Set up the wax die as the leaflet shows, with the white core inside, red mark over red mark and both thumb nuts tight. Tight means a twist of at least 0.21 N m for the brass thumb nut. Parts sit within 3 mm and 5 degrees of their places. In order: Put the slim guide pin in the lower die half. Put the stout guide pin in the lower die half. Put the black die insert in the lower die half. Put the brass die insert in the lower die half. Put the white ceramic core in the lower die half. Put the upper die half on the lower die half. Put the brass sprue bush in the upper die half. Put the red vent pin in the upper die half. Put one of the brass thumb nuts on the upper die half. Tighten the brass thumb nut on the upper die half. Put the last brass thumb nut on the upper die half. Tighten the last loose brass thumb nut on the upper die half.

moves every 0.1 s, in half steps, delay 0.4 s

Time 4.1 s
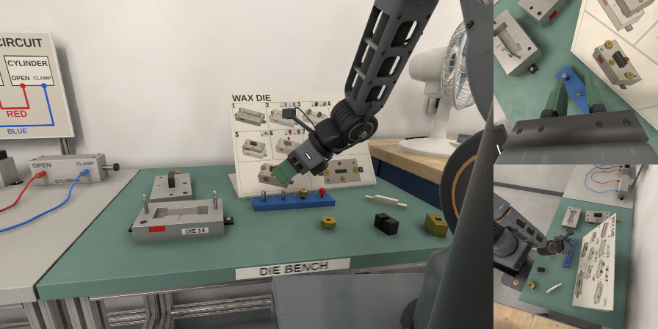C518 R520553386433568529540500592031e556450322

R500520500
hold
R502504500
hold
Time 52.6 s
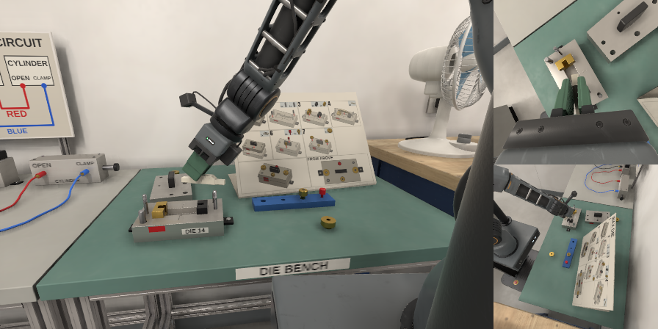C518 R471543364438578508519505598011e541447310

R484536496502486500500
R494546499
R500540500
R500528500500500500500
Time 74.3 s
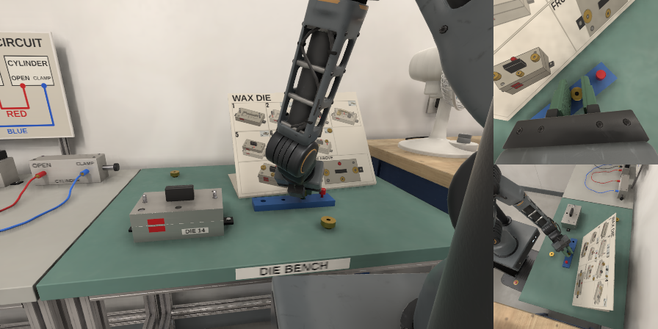C518 R536560389531563571592499460021e539452321

R439470472500484500500
R414476462500478500500
R403474456500474500500
R400472453500472500500
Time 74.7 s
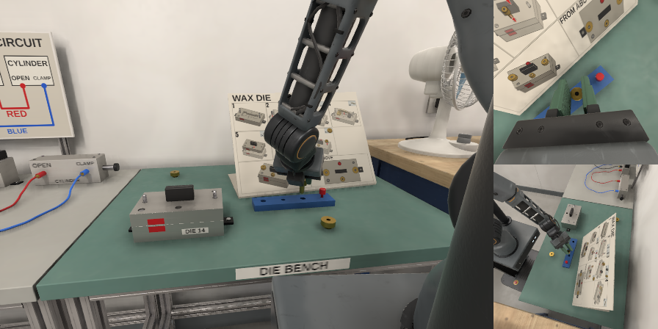C518 R533551387529564571593499463021e543447313

R400472453500472500500
R400474453500474500500
R398472452500474502500
R398472452500472502500
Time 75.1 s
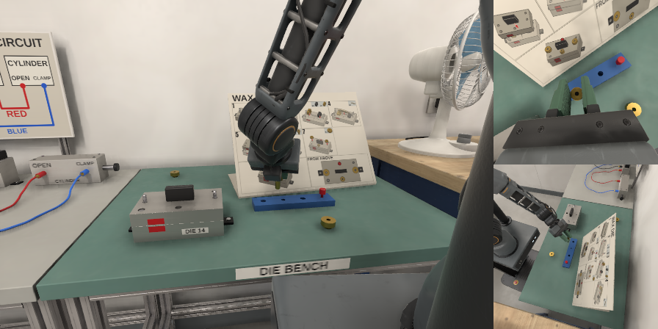C518 R513546378517563576598498480021e541446305

R398472452500472500500
R398472452500472500500
R400474453500472502500
R415486460500476502500
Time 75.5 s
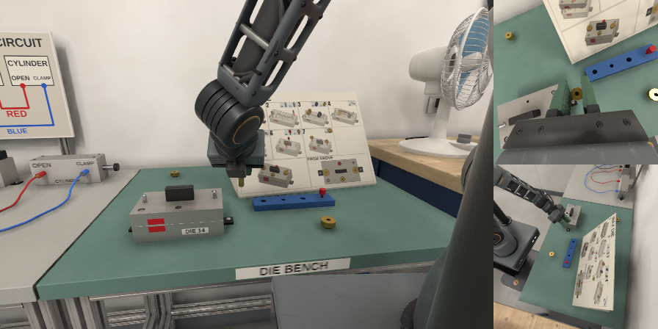C518 R492540368502563578600499499021e540445299

R433504469500482500500
R459528483500490500500
R483544494
R498542500
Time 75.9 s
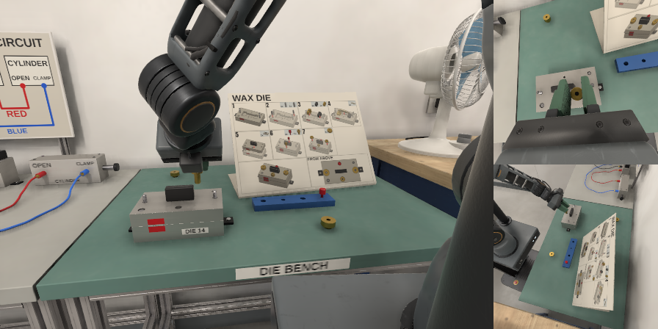C518 R474535360488563577599499516021e538445297

R502530500
R500516500
R500506500
hold
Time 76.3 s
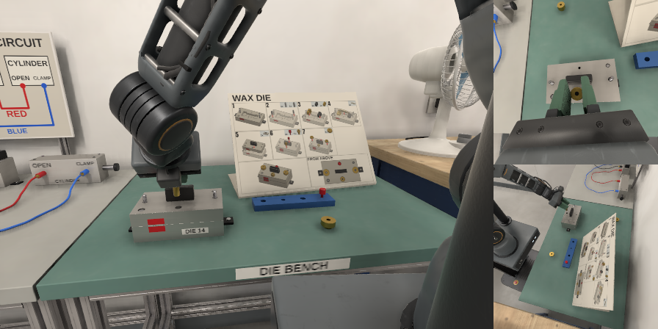C518 R467542356484563576598499522021e531448298

hold
hold
R500502500
R502506498
